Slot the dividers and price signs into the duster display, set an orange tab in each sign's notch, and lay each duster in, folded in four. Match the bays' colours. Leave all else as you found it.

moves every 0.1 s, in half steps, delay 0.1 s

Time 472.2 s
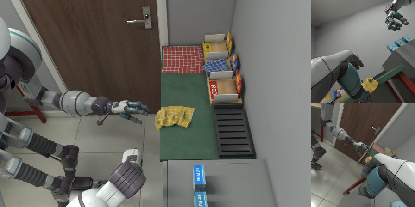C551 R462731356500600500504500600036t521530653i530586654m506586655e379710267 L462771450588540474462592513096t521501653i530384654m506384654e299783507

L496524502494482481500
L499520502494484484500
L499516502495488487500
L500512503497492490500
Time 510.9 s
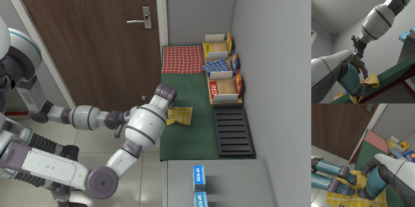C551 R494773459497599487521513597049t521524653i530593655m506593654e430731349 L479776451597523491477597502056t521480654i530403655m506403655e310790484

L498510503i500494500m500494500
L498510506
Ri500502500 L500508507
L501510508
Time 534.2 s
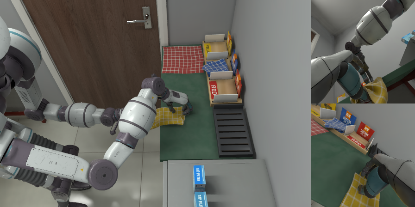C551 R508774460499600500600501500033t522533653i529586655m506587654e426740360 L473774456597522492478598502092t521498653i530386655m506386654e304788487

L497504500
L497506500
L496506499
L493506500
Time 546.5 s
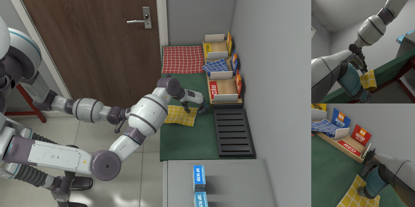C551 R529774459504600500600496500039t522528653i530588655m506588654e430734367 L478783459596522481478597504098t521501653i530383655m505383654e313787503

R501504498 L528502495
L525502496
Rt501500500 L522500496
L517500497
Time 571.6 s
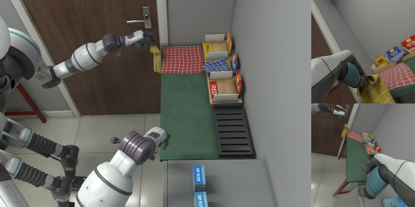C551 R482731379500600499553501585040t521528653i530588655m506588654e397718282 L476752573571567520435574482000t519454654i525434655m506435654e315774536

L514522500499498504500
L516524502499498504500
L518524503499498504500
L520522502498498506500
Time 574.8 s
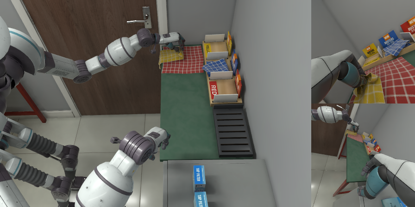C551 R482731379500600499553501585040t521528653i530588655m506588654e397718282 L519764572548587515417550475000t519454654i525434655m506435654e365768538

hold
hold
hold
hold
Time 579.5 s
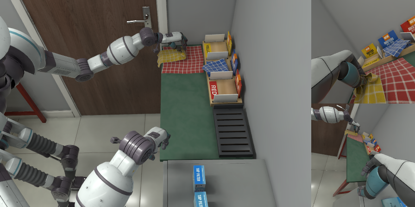C551 R482732379500600499553501585040t521528653i530588655m506588654e397718282 L524764573547587514416549476000t519454654i525434655m506435654e369766539

L533498499500502503500
L533500499500504503500
L533498499498504503500
L532498500498502503500
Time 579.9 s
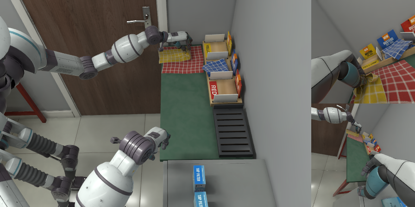C551 R482732379500600499553501584040t521528653i530588655m506588654e397718282 L531764572545589512414546477000t519453654i525434655m506435654e376763540

L533496502499502502500
L534498500500502503500
L533496499500502503500
L533494499500504500500
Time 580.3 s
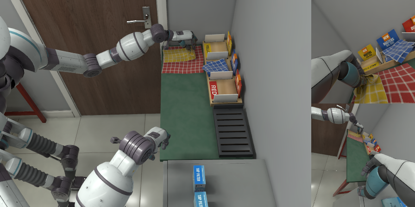C551 R482731379500600499553501585040t521528653i530588655m506588654e397718282 L538764572543590511413544478000t519453654i525434655m506435654e383758540

L532492500
L532492500500504500500
L531492498500504500500
L530490499500504500500
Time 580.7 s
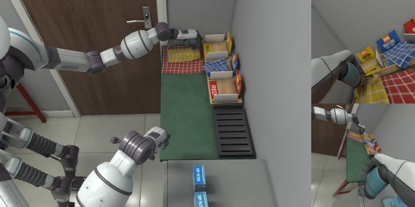C551 R482731379500600499553501585040t521528653i530588655m506588654e397718282 L545762572543590510412544481000t519453654i525434655m506435654e390754540

L530490499500504497500
L532490500500504497500
L532490500
L532488500501504498500
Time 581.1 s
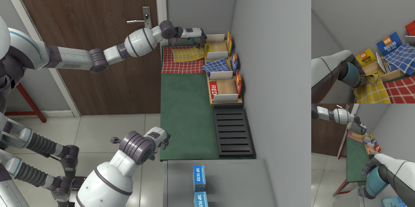C551 R482732379500600499553501585040t521528653i530588655m506588654e397718282 L552760572544589508412545483000t519453654i525434655m506435654e396750540

L530490499501504498500
L529488501500504497500
L530486499500504497500
L530488499501504496500
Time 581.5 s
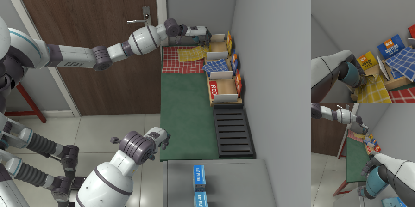C551 R482732379500600499553501585040t521528653i530588655m506588654e397718282 L558758572545589507412546486000t519453654i525434655m506435654e402745539

L530486499501504496500
L527488500501504496500
L527486500
L523490499501502496500
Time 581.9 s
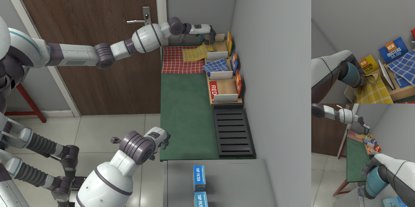C551 R482732379500600499553501585040t521528653i530588655m506588654e397718282 L565755572548588506413548488000t519453654i525434655m506435654e407740538

L517492500
L512496501501502498500
hold
hold
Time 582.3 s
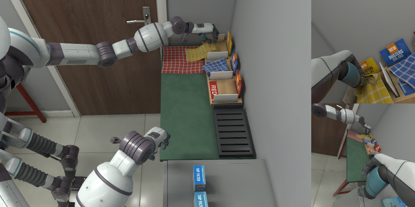C551 R482732379500600499553501585040t521528653i530588655m506588654e397718282 L568753572549587506414550490000t519453654i525434655m506435654e411737537

hold
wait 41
L504498501
L507496500
L512492501500500497500
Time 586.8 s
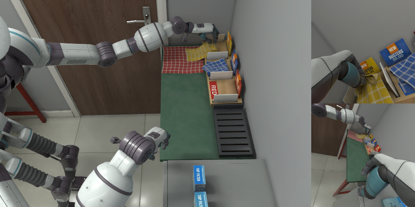C551 R482732379500600499553501585040t521528653i530588655m506588654e397718282 L568753572550587506414550490000t519453654i525434655m506435654e411737537

L514490500
L518488503501502498500
L520488502501502498500
L520486502501502496500
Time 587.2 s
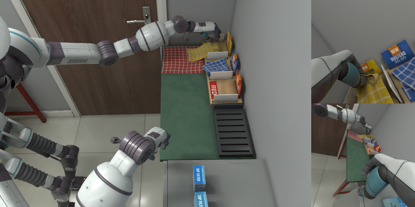C551 R482731379500600499553501585040t521528653i530588655m506588654e397718282 L571752572551586506414551490000t519453654i525434655m506435654e414734536

L519486501
L519484501500500497500
L519482501501500496500
L517484500501502496500
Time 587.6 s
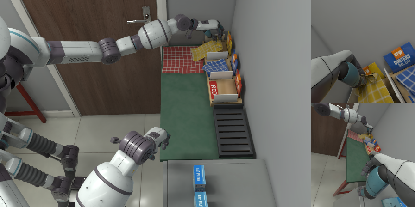C551 R482731379500600499553501585040t521528653i530588655m506588654e397718282 L576748573553585505416553491000t519453654i525434655m506435654e418729535

L517482500
L517482500500500497500
L517480500501500496500
L514480500
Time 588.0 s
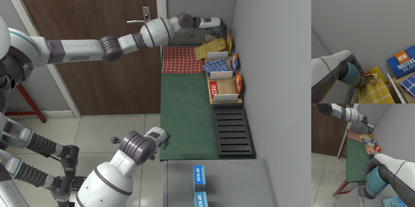C551 R482731379500600499553501585040t521528653i530588655m506588654e397718282 L580745573555584505417555492000t519453654i525434655m506435654e422725534

L514478500501502498500
L512478501500502497500
L510478500500500497500
L507478500
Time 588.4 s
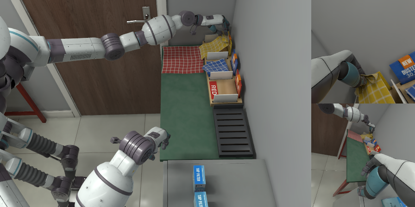C551 R482731379500600499553501585040t521528653i530588655m506588654e397718282 L583740573557582504418557493000t519453654i525434655m506435654e424721533

L506476499501500498500
L504476501
L504474501500500497500
L503476500
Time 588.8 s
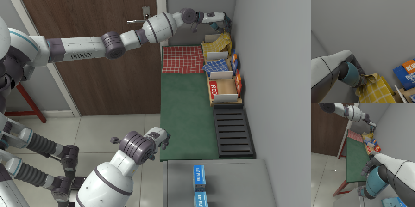C551 R482732379500600499553501585040t521528653i530588655m506588654e397718282 L584735573558582505419558493000t519453654i525434655m506435654e426719533

L503482500
L503486500
L502490501
hold
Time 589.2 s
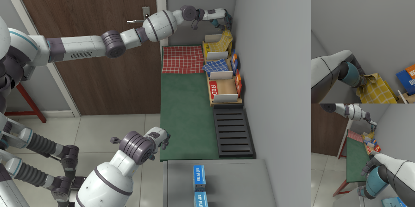C551 R482731379500600499553501585040t521528653i530588655m506588654e397718282 L585731573558581505419558493000t519453654i525434655m506435654e426717533

L500498500
hold
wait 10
L497500500
L493498500
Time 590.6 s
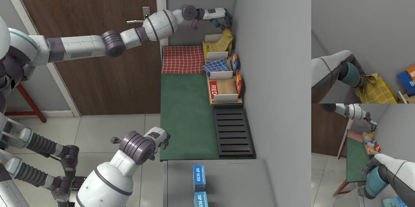C551 R482732379500600499553501585040t521528653i530588655m506588654e397718282 L585730573558581505419558493000t519453654i525434655m506435654e427717533

L489498502
L484498501
L483498500500502500500
L481498499
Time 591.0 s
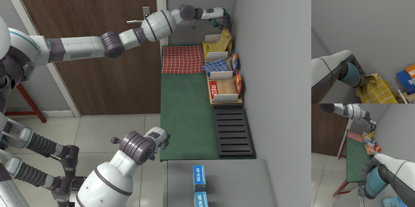C551 R482732379500600499553501585040t521528653i530588655m506588654e397718282 L582730573558581505419559493000t519453654i525434655m506435654e424719535

L481498499
L481496499
L480496501500502500500
L479496502
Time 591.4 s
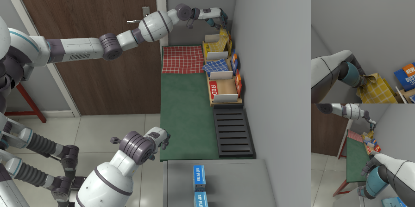C551 R482732379500600499553501585040t521528653i530588655m506588654e397718282 L578729572558581504419559494000t519453654i525434655m506435654e420724537

L479498502
L481498499
L484496498
L486498500
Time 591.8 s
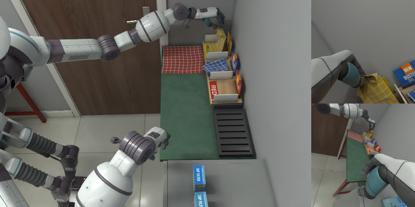C551 R482731379500600499553501585040t521528653i530588655m506588654e397718282 L574728573558581504419559494000t519453654i525434655m506435654e416728539

L489498502
L492500501500502500500
hold
hold
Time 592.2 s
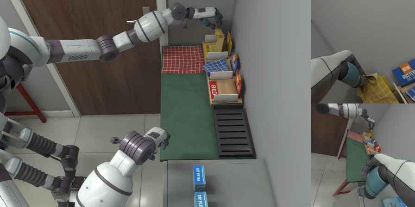C551 R482732379500600499553501585040t521528653i530588655m506588654e397718282 L572728573559581504419559495000t519453654i525434655m506435654e414729540

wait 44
L498498499
L497496500
L497494500
L496492499
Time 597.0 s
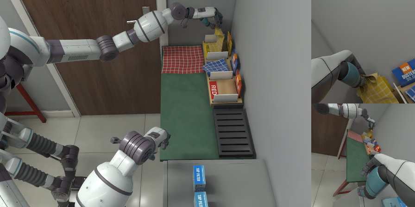C551 R482732379500600499553501585040t521528653i530588655m506588654e397718282 L571728573559581504419559495000t519453654i525434655m506435654e414729541

L493490500
L493488500
L494488501
L494488501
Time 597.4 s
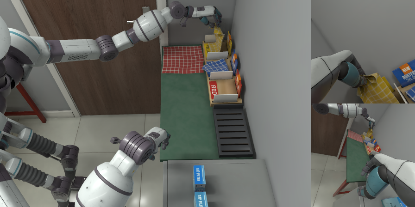C551 R482732379500600499553501585040t521528653i530588655m506588654e397718282 L570725573559581504419559495000t519453654i525434655m506435654e413730541

L494490501
L496492499
L496494499
L497494500
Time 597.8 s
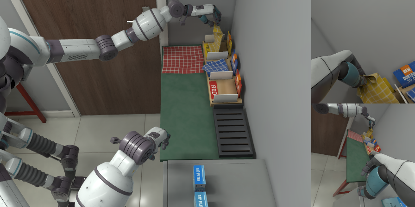C551 R482732379500600499553501585040t521528653i530588655m506588654e397718282 L569723573559581504419559495000t519453654i525434655m506435654e412730542

hold
L500500500
hold
hold
hold
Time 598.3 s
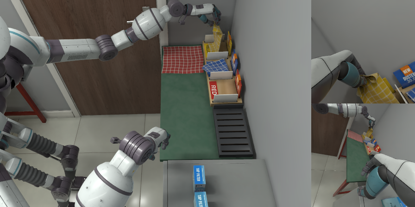C551 R482732379500600499553501585040t521528653i530588655m506588654e397718282 L569723573559581504419559495000t519453654i525434655m506435654e412730542

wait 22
L498498499
L497498500
L494496501
L493494500
L491492499
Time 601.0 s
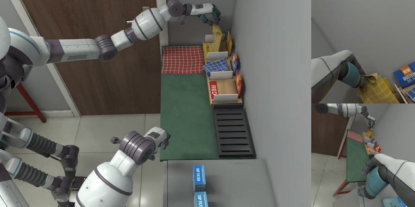C551 R482732379500600499553501585040t521528653i530588655m506588654e397718282 L568722573559581504419559495000t519453654i525434655m506435654e412730543

L490492500
L490492500
L490492500
L490492500
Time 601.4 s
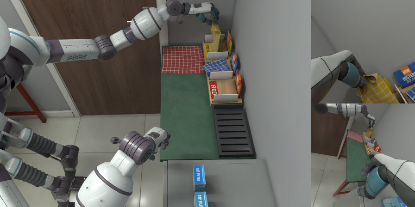C551 R482732379500600499553501585040t521528653i530588655m506588654e397718282 L566720573559581504419559495000t519453654i525434655m506435654e410731544

L492494501
L492494501
L493494500
L496496499500498500500
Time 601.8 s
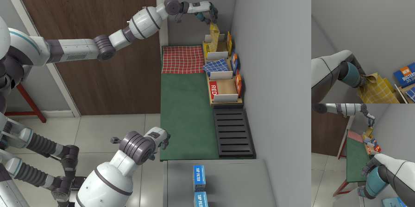C551 R482732379500600499553501585040t521528653i530588655m506588654e397718282 L564719573559581504419559495000t519453654i525434655m506435654e409731545

L496498499
L498498499500500500500
L500498500
hold
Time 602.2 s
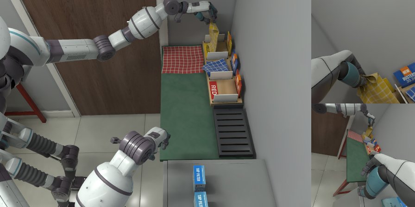C551 R482732379500600499553501585040t521528653i530588655m506588654e397718282 L563718573559581504419559494000t519453654i525434655m506435654e408732545

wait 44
L497500500
L494498501
L492496501
L488496499
L486496500
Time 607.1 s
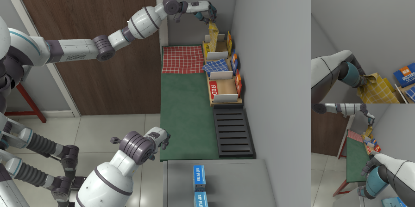C551 R482732379500600499553501585040t521528653i530588655m506588654e397718282 L562718573559581504419559495000t519453654i525434655m506435654e408732546

L484496501
L484496501
L484498501e490510500
L484498501
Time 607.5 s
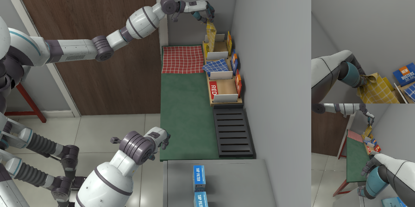C551 R482732379500600499553501585040t521528653i530588655m506588654e397718282 L559717573559581504419559494000t519453654i525434655m506435654e405734547

L484498501
L484498501
L483496500
L483498500
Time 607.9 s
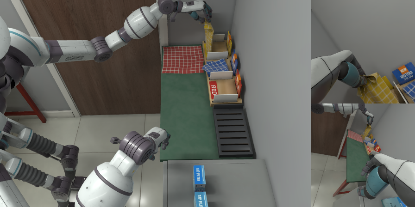C551 R482732379500600499553501585040t521528653i530588655m506588654e397718282 L556716573559581504419559495000t519453654i525434655m506435654e403736547

L484500501
L487500501500498500500
L487500501
L490502500
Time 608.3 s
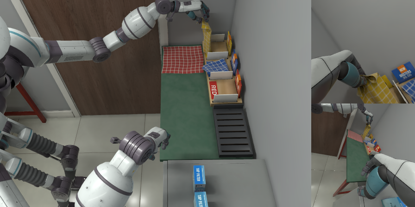C551 R482731379500600499553501585040t521528653i530588655m506588654e397718282 L552716574559581505420559494000t519453654i525434655m506435654e400737549

L493502500
L497500500
hold
hold
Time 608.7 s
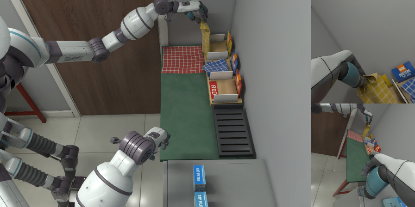C551 R482731379500600499553501585040t521528653i530588655m506588654e397718282 L551716574559581505420559494000t519453654i525434655m506435654e398738549

hold
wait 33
L503500500
L508500499
L513500499
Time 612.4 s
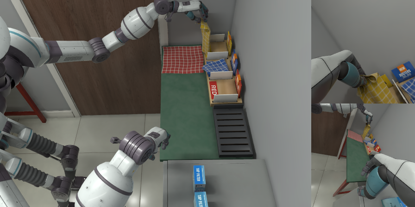C551 R482731379500600499553501585040t521528653i530588655m506588654e397718282 L551716574559581505419559494000t519453654i525434655m506435654e399738549

L516500499
L520500499
L523500499
L524500500
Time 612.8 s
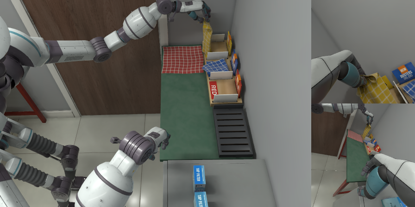C551 R482732379500600499553501585040t521528653i530588655m506588654e397718282 L555716573559581505419559494000t519453654i525434655m506435654e402736548

L523500499
L523498499500498500500
L523500499
L523500499
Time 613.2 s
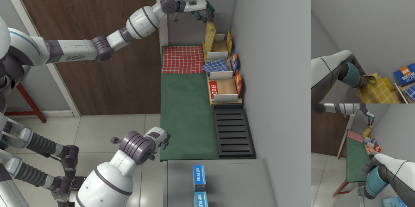C551 R482732379500600499553501585040t521528653i530588655m506588654e397718282 L560716573558581505419559493000t519453654i525434655m506435654e406734546

L518502498
L514500498
L510498500
hold
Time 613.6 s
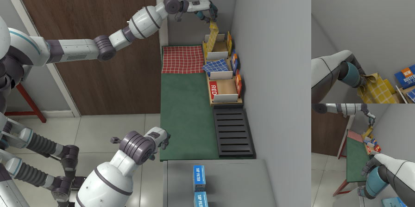C551 R482732379500600499553501585040t521528653i530588655m506588654e397718282 L564717573558581505419559493000t519453654i525434655m506435654e409731544

hold
hold
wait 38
L502502501
L504506501
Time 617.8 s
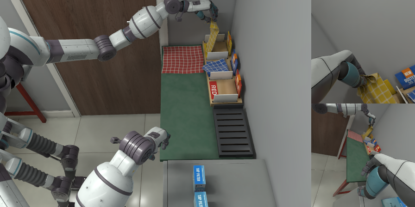C551 R482732379500600499553501585040t521528653i530588655m506588654e397718282 L564716573558581505419559493000t519453654i525434655m506435654e410731544

L506510499
L507512500
L507514500
L510516500
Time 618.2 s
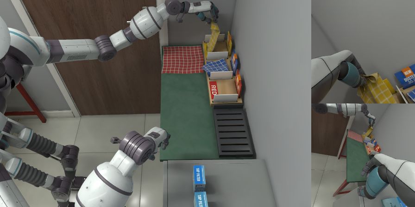C551 R482732379500600499553501585040t521528653i530588655m506588654e397718282 L565719573558581505419559493000t519453654i525434655m506435654e410731543

L510516500
L513516499
L513516499
L511518498
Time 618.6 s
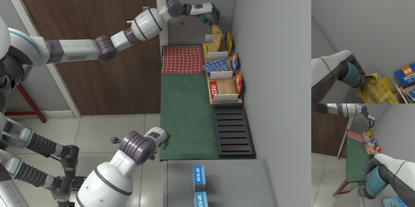C551 R482731379500600499553501585040t521528653i530588655m506588654e397718282 L568722573558581505419559493000t519453654i525434655m506435654e411731542

L510518500
L512516501
L512514501
L510512500
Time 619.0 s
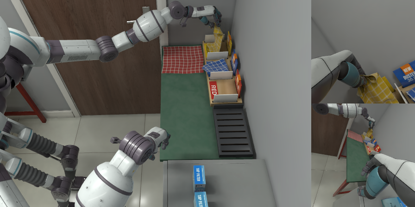C551 R482731379500600499553501585040t521528653i530588655m506588654e397718282 L570726573558581505419559493000t519453654i525434655m506435654e413730541

L506508499
L504506501
hold
hold
